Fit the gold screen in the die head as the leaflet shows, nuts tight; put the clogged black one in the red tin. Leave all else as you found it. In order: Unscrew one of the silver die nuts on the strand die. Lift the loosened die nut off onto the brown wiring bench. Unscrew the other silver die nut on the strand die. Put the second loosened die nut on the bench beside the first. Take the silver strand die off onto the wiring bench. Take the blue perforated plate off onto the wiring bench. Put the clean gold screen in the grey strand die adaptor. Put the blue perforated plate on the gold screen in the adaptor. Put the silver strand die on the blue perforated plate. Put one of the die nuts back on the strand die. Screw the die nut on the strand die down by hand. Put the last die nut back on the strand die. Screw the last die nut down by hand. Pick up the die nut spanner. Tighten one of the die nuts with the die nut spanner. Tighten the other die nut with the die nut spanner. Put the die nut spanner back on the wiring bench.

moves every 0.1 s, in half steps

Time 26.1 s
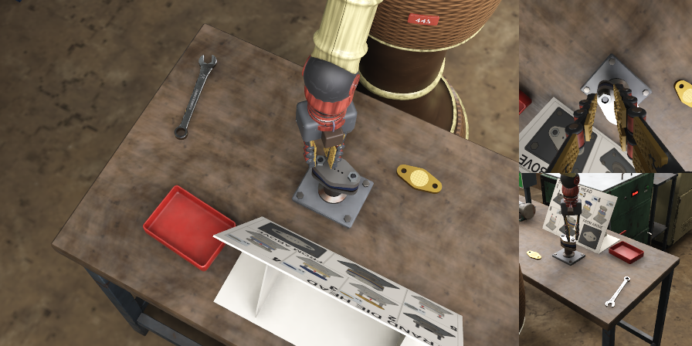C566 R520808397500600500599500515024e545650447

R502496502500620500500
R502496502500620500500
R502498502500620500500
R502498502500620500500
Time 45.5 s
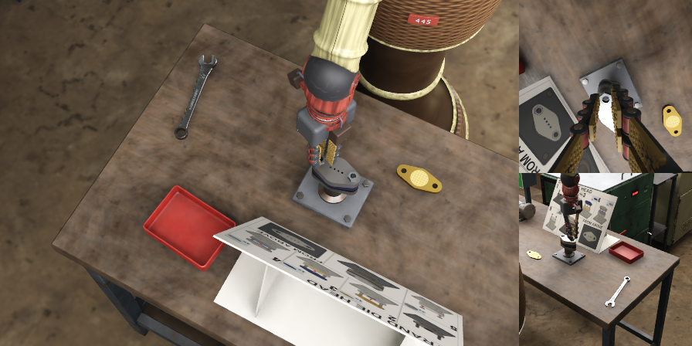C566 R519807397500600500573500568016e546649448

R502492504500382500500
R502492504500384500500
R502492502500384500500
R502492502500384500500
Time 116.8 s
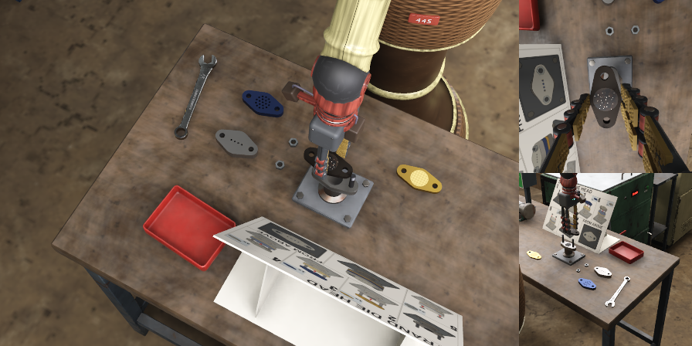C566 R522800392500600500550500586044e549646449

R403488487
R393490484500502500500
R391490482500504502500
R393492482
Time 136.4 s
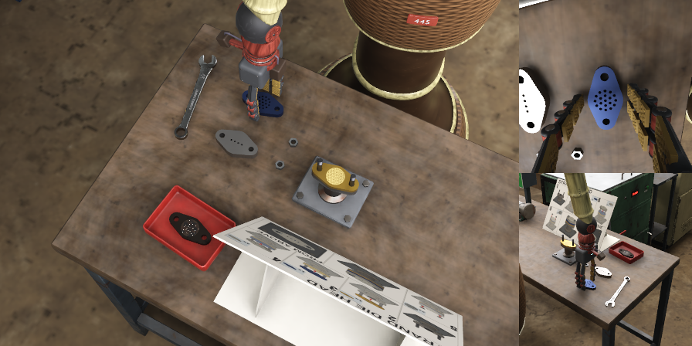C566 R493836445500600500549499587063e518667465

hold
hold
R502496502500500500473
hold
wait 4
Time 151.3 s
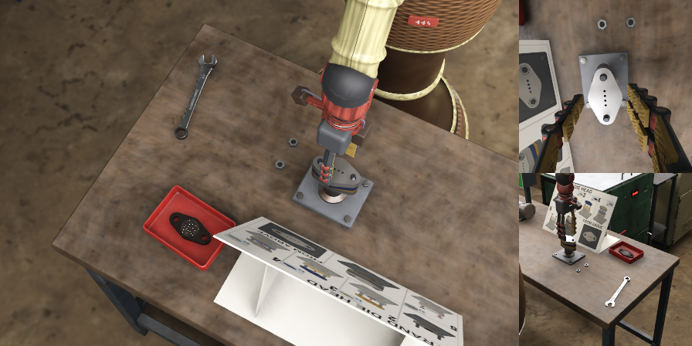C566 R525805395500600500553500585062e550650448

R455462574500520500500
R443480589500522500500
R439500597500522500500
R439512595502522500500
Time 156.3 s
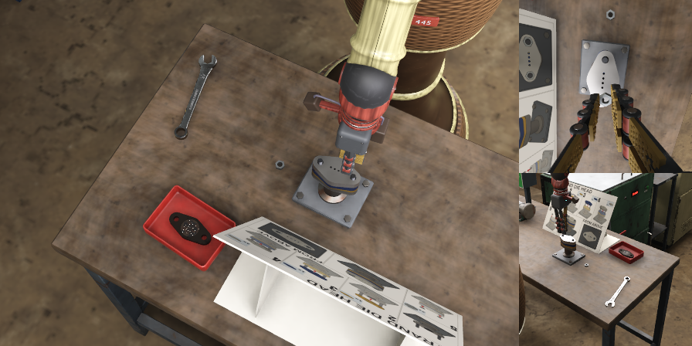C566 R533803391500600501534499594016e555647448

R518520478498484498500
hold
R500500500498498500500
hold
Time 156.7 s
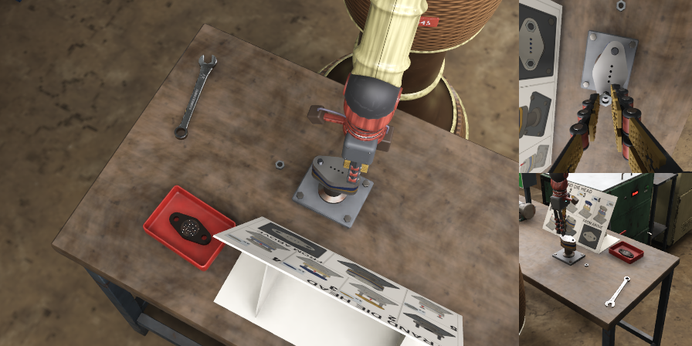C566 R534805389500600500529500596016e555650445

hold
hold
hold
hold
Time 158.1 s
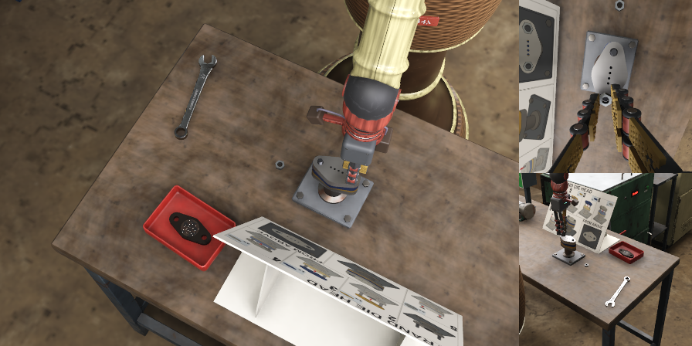C566 R534807389500600500531500595016e555651444

R500502502500554500500
R500502502500592500500
R500502502500614500500
R500502502500618500500
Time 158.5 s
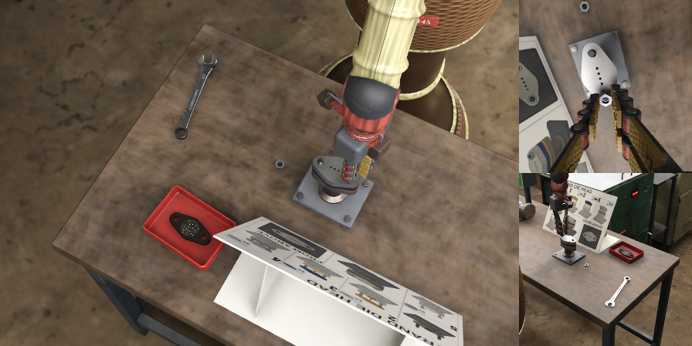C566 R534807389500600500576500565016e555651444

R500502502500618500500
R500502502500618502500
R500502502500618502500
R500502502500618500500
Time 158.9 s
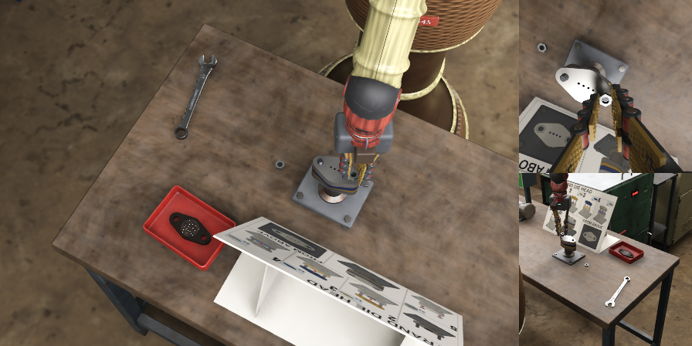C566 R534807389500600500599500489016e555651444

R500502502500618500500
R500502502500618500500
R498502502500618500500
R498502502500620500500
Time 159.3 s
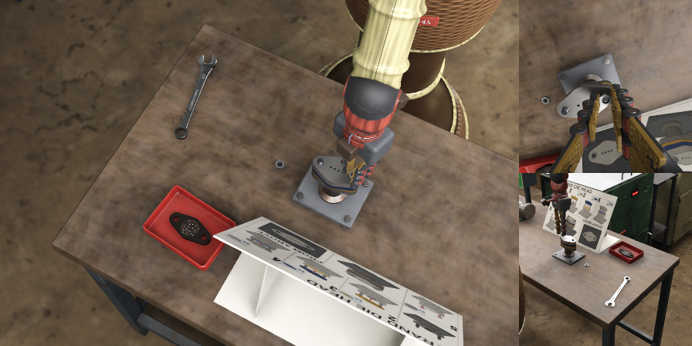C566 R534807389500600500560500420016e555651444

R498502502500620502500
R498502502500618502500
R498500504500618502500
R498500504500618500500
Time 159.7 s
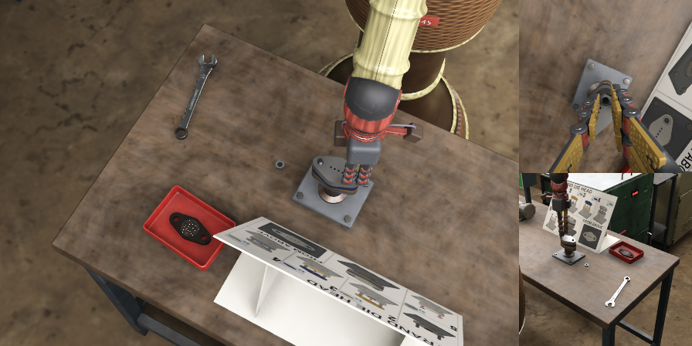C566 R534807389500600500482500402016e555651444

R498498504500620500500
R498498504500620502500
R498496504500618502500
R498496504500618502500
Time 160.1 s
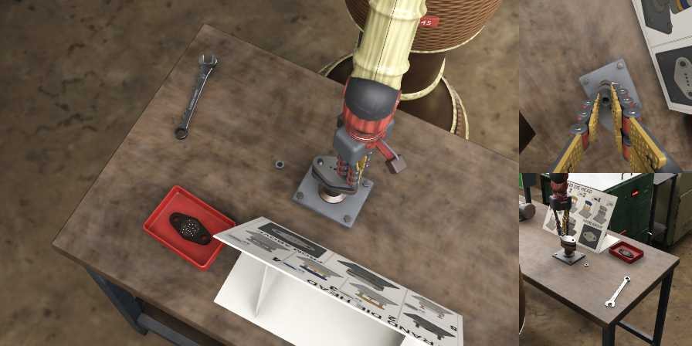C566 R534807389500600500416500446016e555651444

R498496504500618500500
R498494504500612500500
R500494504500574502500
hold
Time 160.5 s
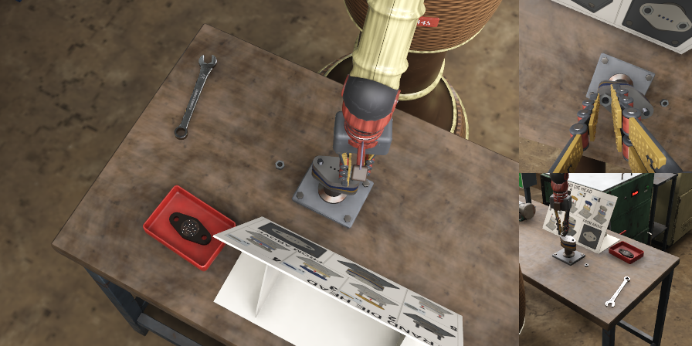C566 R534807389500600500401500515016e555651445

R500494504
hold
hold
R500494504500500500510
R500494504500500500508
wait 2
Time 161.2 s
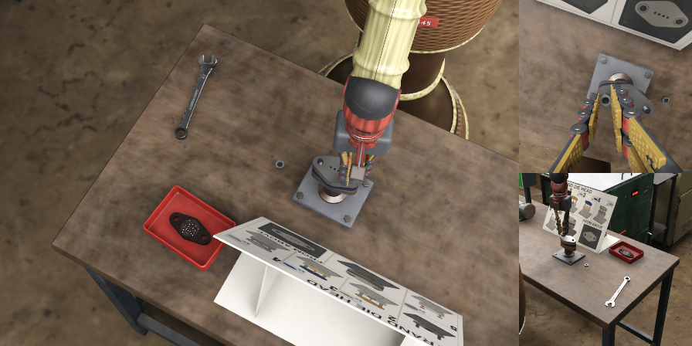C566 R534807389500600500401500517016e555651445

hold
hold
hold
hold
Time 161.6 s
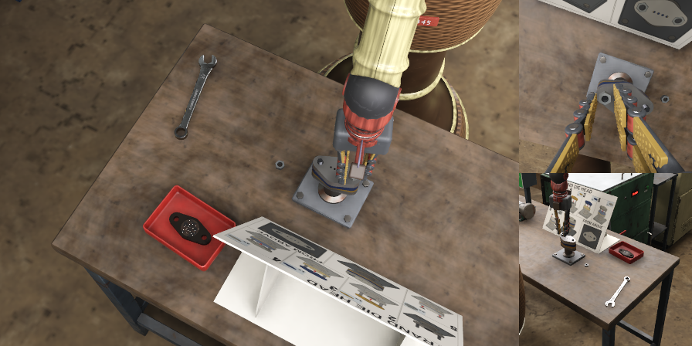C566 R534807389500600500401500517024e555651445

R500498502500478500500
R500498502500436500500
R500498502500402500500
R500496502500388500500
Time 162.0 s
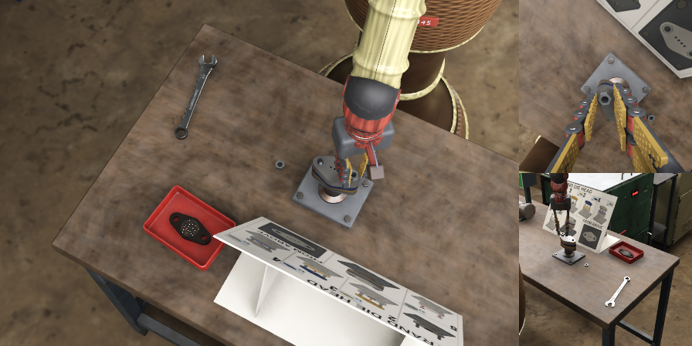C566 R534807389500600500405500470024e555651445

R502496502500388500500
R502496502500388500500
R500498502500388498500
R500498502500388498500
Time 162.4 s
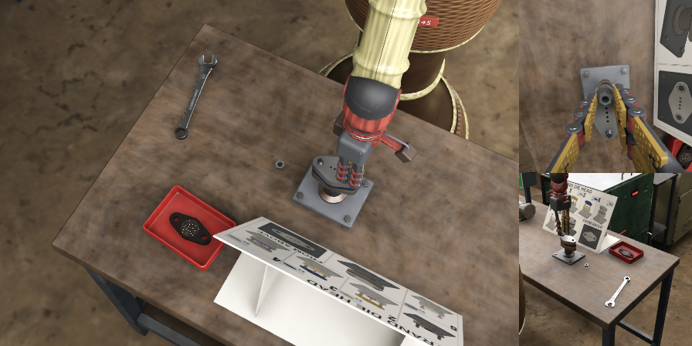C566 R534807389500600500454500411024e555651444

R500498502500388500500
R500496504500388500500
R500496504500388500500
R500496502500388500500
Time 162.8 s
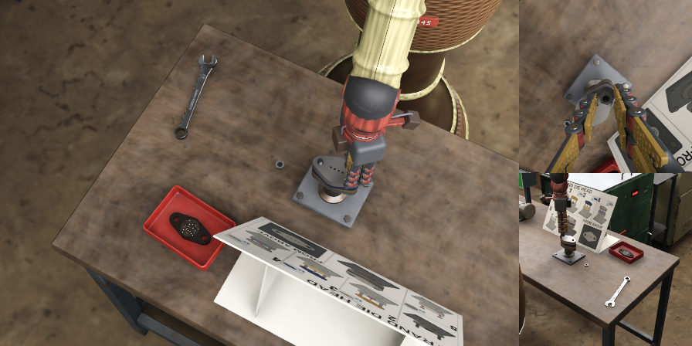C566 R534807389500600500521500402024e555651444

R502498502500388500500
R502498502500388500500
R500498502500388500500
R500498502500388500500
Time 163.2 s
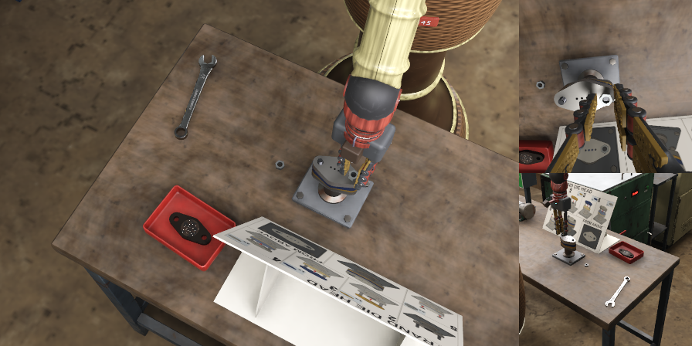C566 R534807389500600500589500454024e555651444

R500498502500390498500
R500496502500390498500
R500496502500388500500
R500496502498388500500
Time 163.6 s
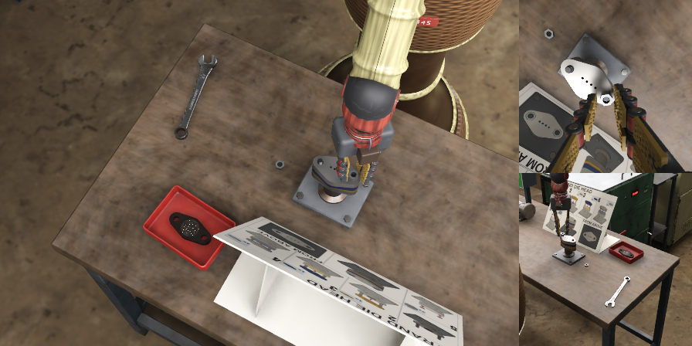C566 R534807389500600500598500521024e554651444

R502498502498388500500
R500496502500388500500
R500498502500388500500
R500498502500388500500
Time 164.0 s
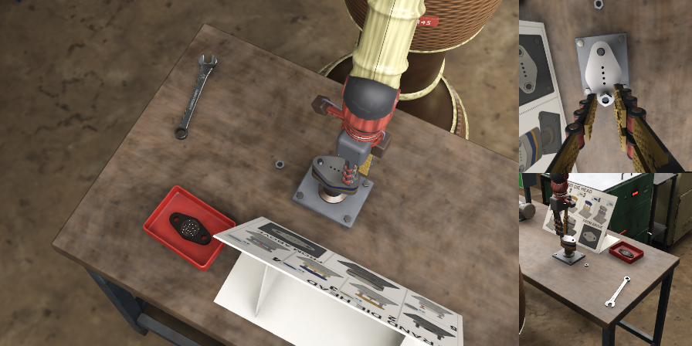C566 R534807389500600500546500589024e554651444

R500498502500388500500
R502496502500388500500
R502496502498388500500
R502496502498388500500
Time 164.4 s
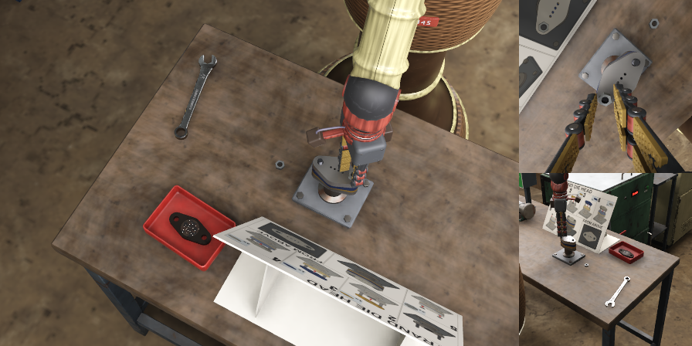C566 R534807389500600500479500598024e555651444

R500498502500388500500
R500498502500388500500
R500498502500412500500
R500496502500454500500
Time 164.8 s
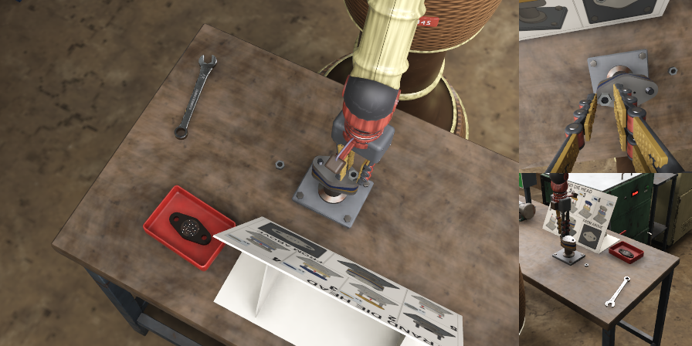C566 R534807389500600500419500559024e554651444

hold
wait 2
R500498502500502500486
R500498502500504500500
R502496502500506500500
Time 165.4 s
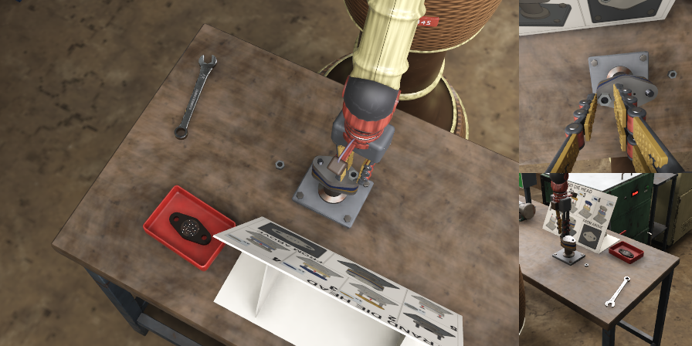C566 R534807389500600500416500555024e554651444

R502496502500512500500
R502496502500548500500
R500498502500590500500
R498496504500614500500
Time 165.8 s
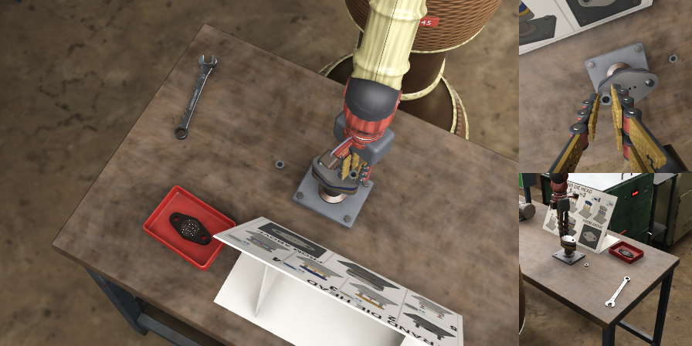C566 R535807389500600500438500579017e555651444

R498496504500620500500
R498496504500620500492
R498496504500620502500
R497496506500620502500
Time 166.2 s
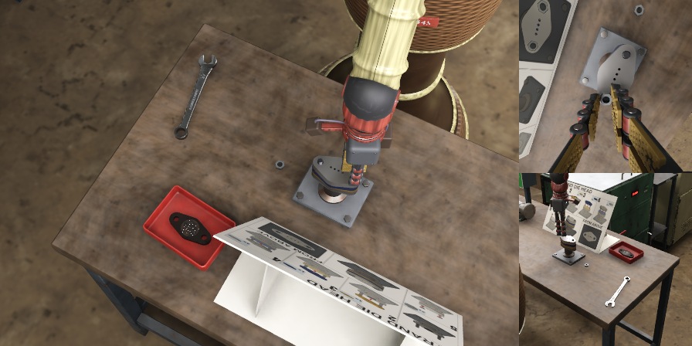C566 R534807389500600500516500599016e554651444

R499496506502620500500
R499496506500620498500
R499496506500620500500
R499496506502620500500
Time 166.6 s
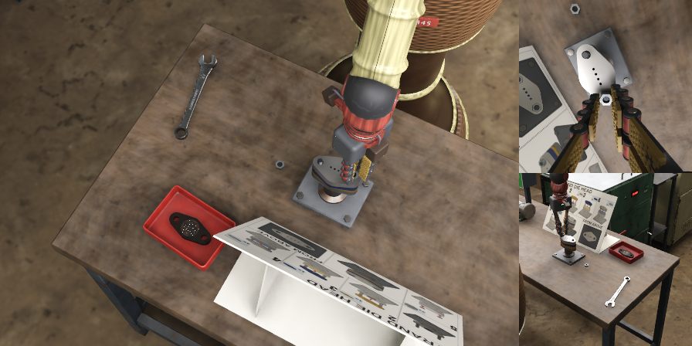C566 R534807389500600499584501554016e554651444

R500496504502620500500
R500496504502620498500
R502496504500620500500
R502496504500620500500
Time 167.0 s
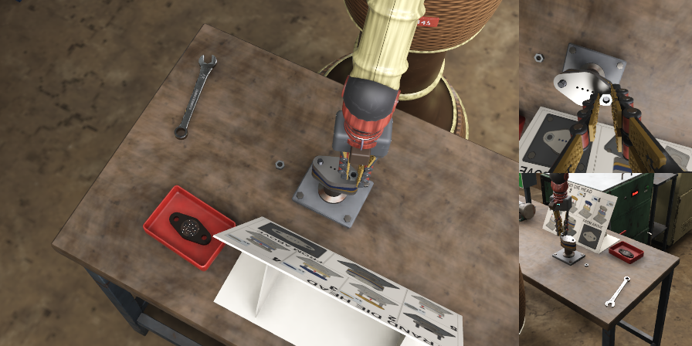C566 R534807389500600500596500473016e554651444

R502496504500620500500
R502496502500620500500
R500496502500618500500
R500496502500618500500
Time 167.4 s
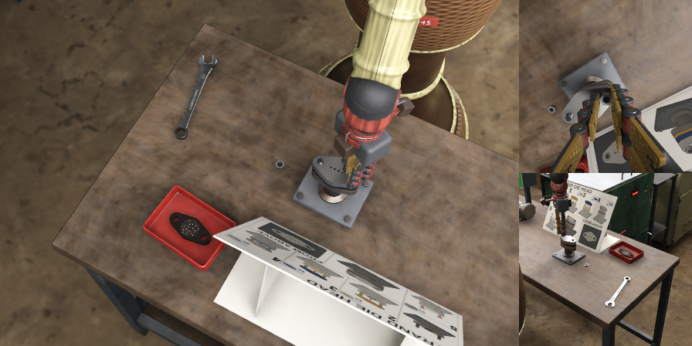C566 R534807389500600500545500411016e555651444

R500496502500620500500
R500496502500620500500
R500496502500620500500
R500496502500618502500
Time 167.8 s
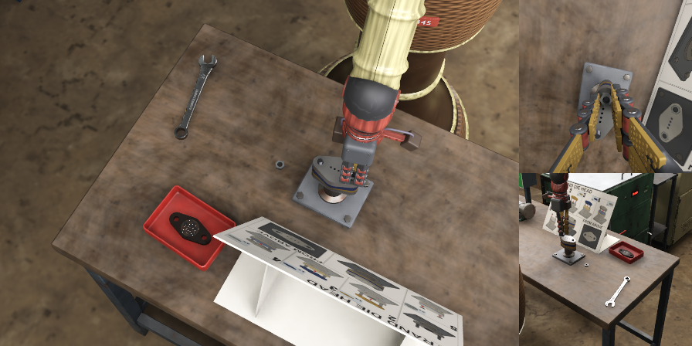C566 R534807389500600500464501407016e554651444

R498496502500618502500
R498496502500620500500
R498496502500620500500
R498496502500620502500
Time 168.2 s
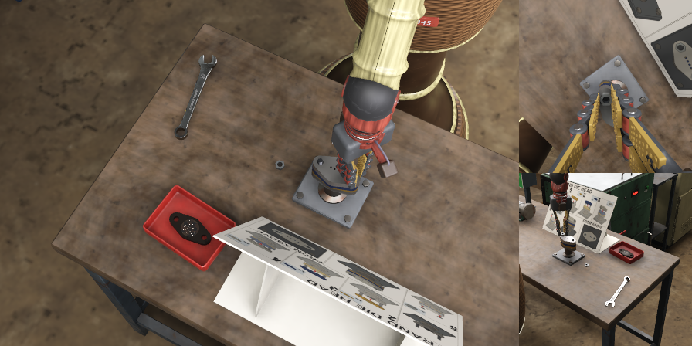C566 R534808389501600500407501464016e554651444

R498496502500612502500
R498496502500572502500
R498496504500530502500
hold
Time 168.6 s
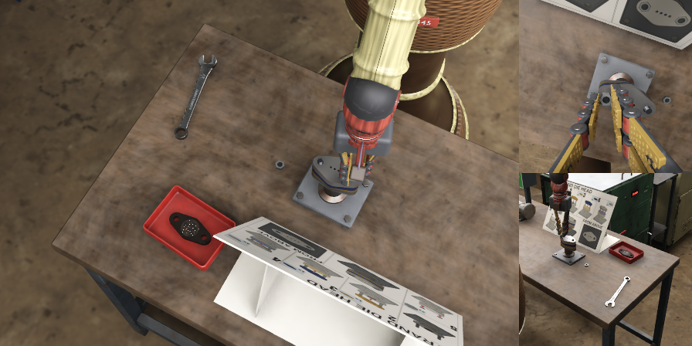C566 R535808389500600500401500516016e554651444

hold
R498496504500496500510
R498496504500488500508
R498496504500450500500
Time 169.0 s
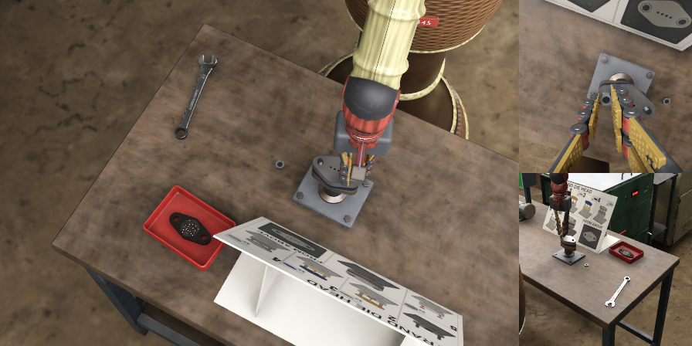C566 R535808389501600500401501515016e554651444

R498496504500408500500
R498496504500382500500
R498498502500378500500
R500498502500380500500
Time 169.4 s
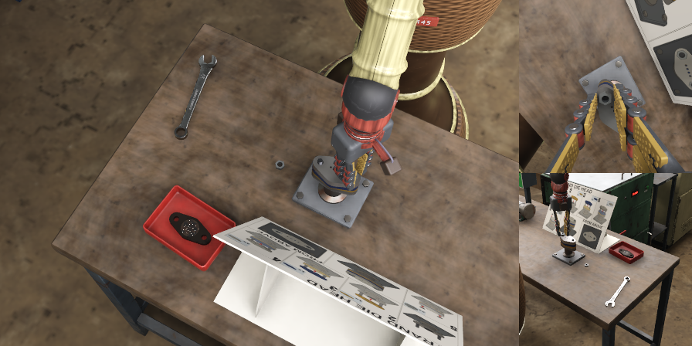C566 R534807389500600500416500446024e554651444

R500498502500380500500
R502496502498380500500
R502496502498380500500
R500496502500380500500
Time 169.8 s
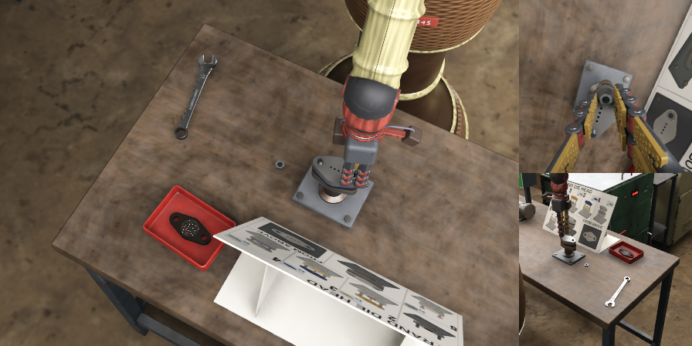C566 R534807389500600500484500401024e554651444

R500498502500380500500
R500498502500382500500
R500498502500382500500
R500496502500380500500
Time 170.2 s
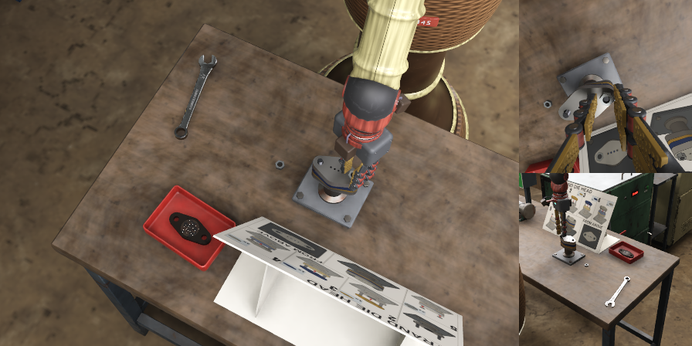C566 R534808389500600500570500429024e554651444

R500496502500380500500
R502496502500380500500
R502496502500380500500
R500496502500380500500
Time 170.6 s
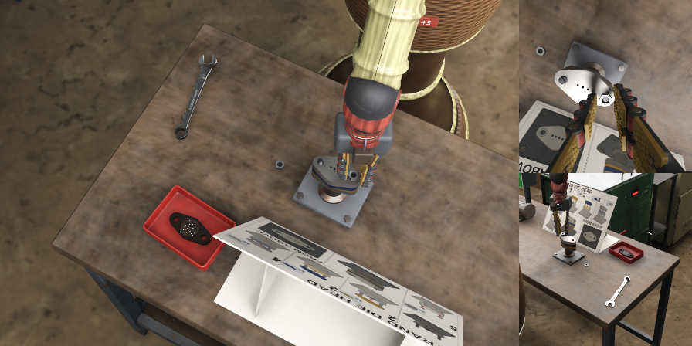C566 R534807389500600500600500494024e555651444

R500498502500382500500
R500498502500382500500
R500498502500380500500
R500496502500380500500
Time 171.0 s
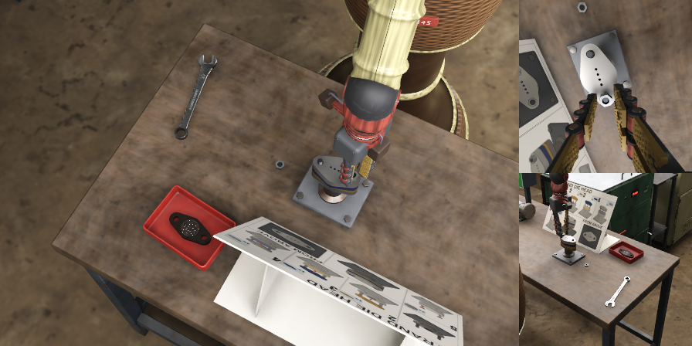C566 R534808389500600500563500577024e554651444

R500496502500380498500
R502496502500380498500
R500496502498380500500
R500498502498380500500
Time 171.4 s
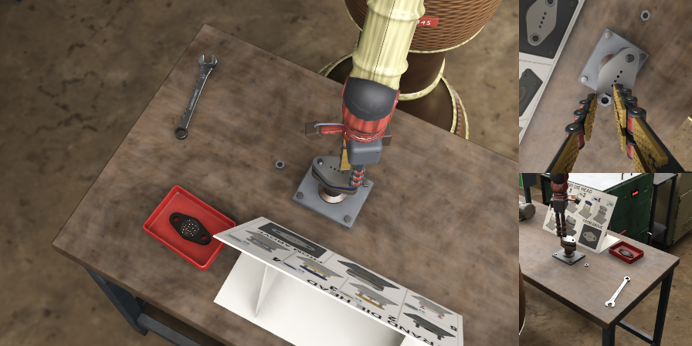C566 R534808389500600500485500599024e554651444

R500496502500380500500
R502496502500382500500
R502496500500388500500
R502498502500428500500
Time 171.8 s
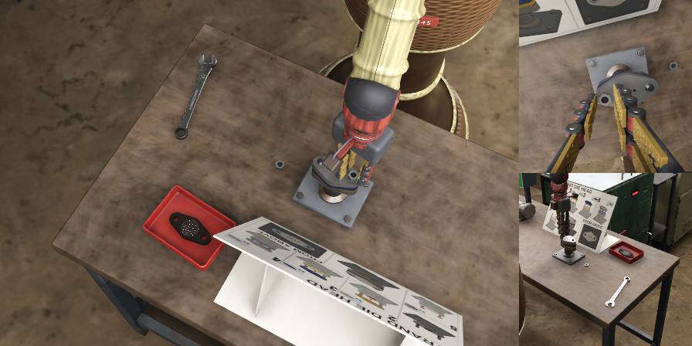C566 R534807389500600500424500565024e554651444

R500498502500470500500
hold
R500496502
hold
hold
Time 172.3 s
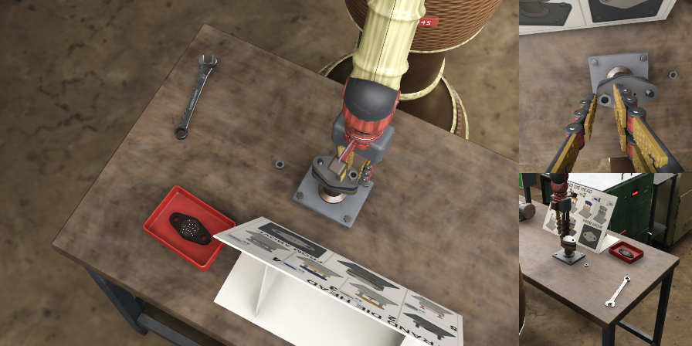C566 R534807389500600501416500554024e554651444

R500498502498502500486
R500498502498504500500
R500496502500504500500
R500496502500512500500
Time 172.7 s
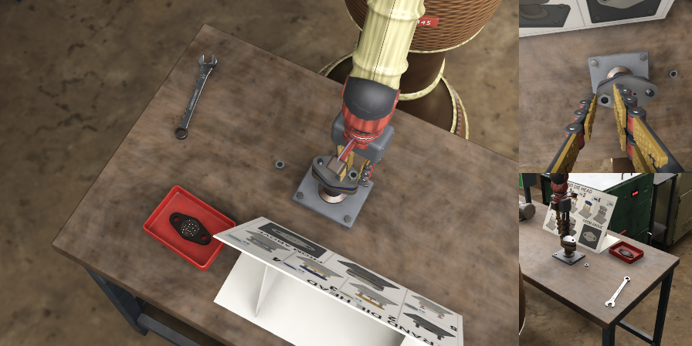C566 R534807389500600500417500556023e554651444

R502496502500550500500
R502498502500590500500
R500496504500614500500
R500496504500620500500
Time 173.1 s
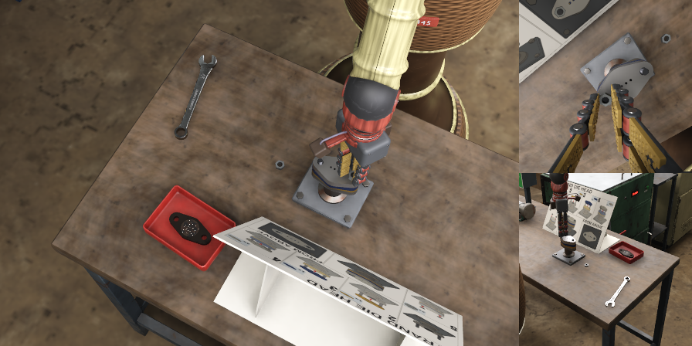C566 R534808389500600500465500594016e554651444

R500496504500620500493
R500496504502620500500
R500496502502618500500
R500496502500618500500
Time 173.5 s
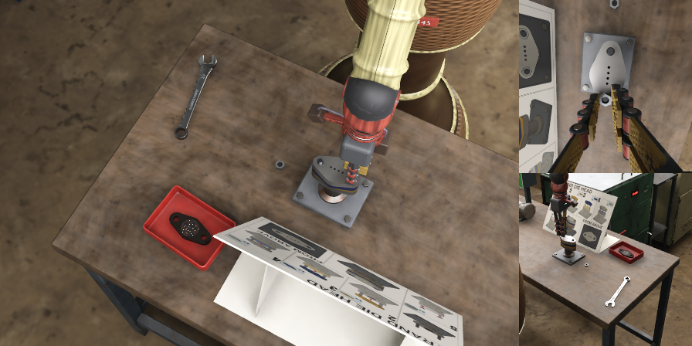C566 R534808389500600500537500593016e554651444

R500496502500620500500
R500496502500620500500
R500496502500620500500
R500496502500620500500
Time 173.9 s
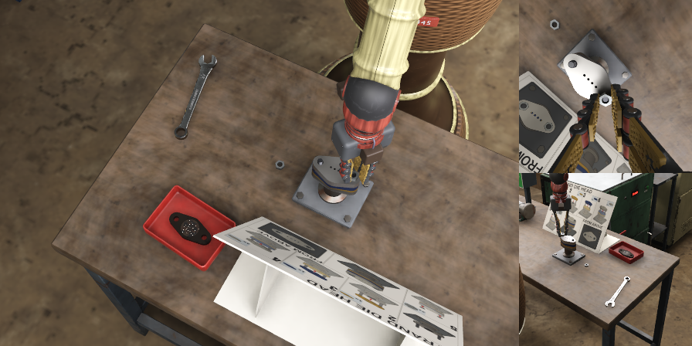C566 R534808389500600500594500535016e554651444

R500496502500620500500
R500496502500618500500
R500496502500618500500
R498496502500620500500
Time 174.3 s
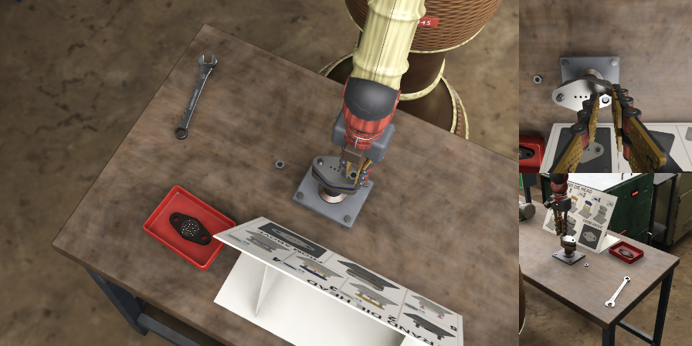C566 R534808389500600500589500454016e554651444

R498496502500620500500
R498496502500620500500
R498496504500618500500
R498496504500618500500
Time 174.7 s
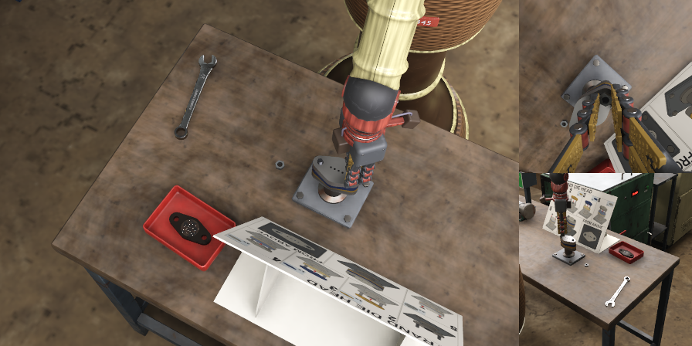C566 R534808389500600500525500403016e554651444

R498496504500620502500
R498496504502620502500
R500496504500618500500
R500496504500618500500
